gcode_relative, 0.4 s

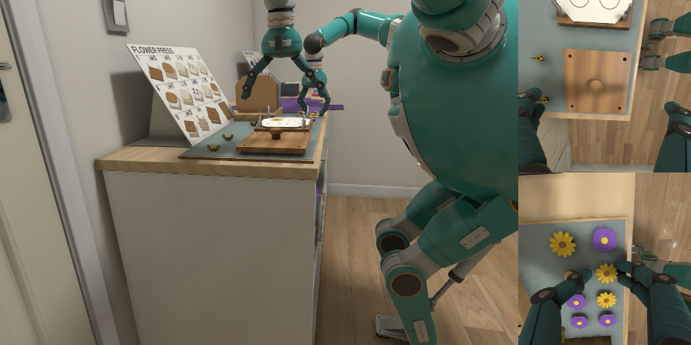R 375 -269 826, -3 -1 -100, -100 0 3, 35, tips 0 -27 145, 12 26 147, -12 26 147. L 418 178 933, -1 -9 -100, -100 -1 1, 126, tips 0 91 135, 12 -90 136, -12 -90 136. Base. Camera 294 923 1016, 23 -91 -34, -97 -23 -4

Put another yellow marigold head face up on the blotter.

T1 G91 G1 X0.4 Y0.0 Z0.8 A0.0 B0.0 C0.0 S24.3
T1 M100 (thumb) 0.0 4.5 -0.1
T1 M100 (index) 0.0 -4.4 0.0
T1 M100 (middle) 0.0 -6.1 0.1
